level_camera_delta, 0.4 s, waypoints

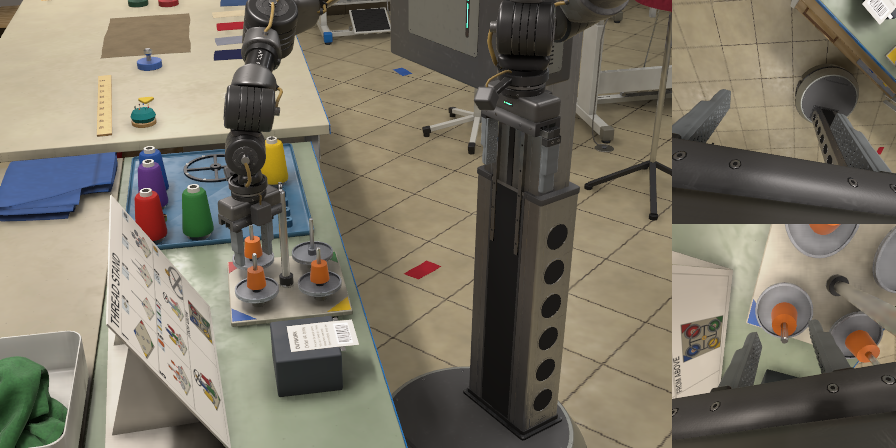R -182 857 1512, -1 100 0, 75 1 66, 52. L 244 572 1234, 0 100 0, -53 0 85, 110. Base. Camera 984, -2 47 88, 100 3 0

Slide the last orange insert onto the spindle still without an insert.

R483442554500520499500 L501500500 B500500500
